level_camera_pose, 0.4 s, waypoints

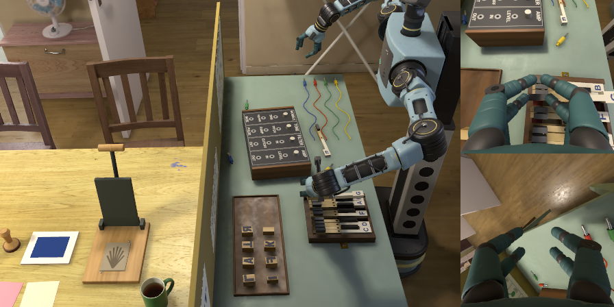R 295 1133 1945, -42 89 17, 73 44 -53, 42, tips 19 -29 131, 19 29 131, -19 29 131, -19 -29 131. L 230 1152 1088, -1 77 64, 100 -1 3, 4, tips 19 12 128, 19 -8 126, -19 -21 131, -19 21 131. Base. Camera 1264, -3 67 74, 100 4 0
R574783736458589517573544447042t500500500i500500500m500500500r500500500 L557788522499577564600499503004t500500500i500500500m500500500r500500500 B500500500

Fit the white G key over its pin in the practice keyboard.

R574783736458589516573544447042i500501500 L560793518503577563600498498003i500501500m500514495r500486495
